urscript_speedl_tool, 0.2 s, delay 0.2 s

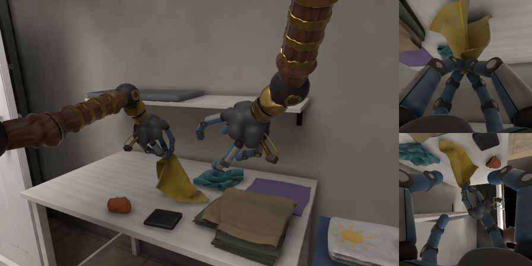R 56 236 745, -47 64 60, -84 -54 -8, 110, tips 0 -65 179, 64 0 179, 0 65 179, -65 0 179. L -144 334 992, 34 85 41, -93 38 -1, 5, tips 0 11 179, 13 -2 180, 2 -14 180, -16 0 178. Base. Camera 545, -1 25 97, 100 3 0

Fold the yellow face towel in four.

speedl(in_tool([0.000, 0.000, 0.000, 0.00, 0.00, 0.00]), a=5) # right
rq_move(111) # right
set_thumb([0.000, 0.000, 0.000]) # right
set_index([0.000, 0.000, 0.000]) # right
set_middle([0.000, 0.000, 0.000]) # right
set_ring([0.000, 0.000, 0.000]) # right
speedl(in_tool([-0.088, -0.002, -0.087, 0.18, -0.11, 0.11]), a=5) # left
rq_move(255) # left
set_thumb([0.000, 0.000, 0.000]) # left
set_index([0.000, 0.000, 0.000]) # left
set_middle([0.000, 0.000, 0.000]) # left
set_ring([0.000, 0.000, 0.000]) # left
set_base([0.000, 0.000, 0.00])
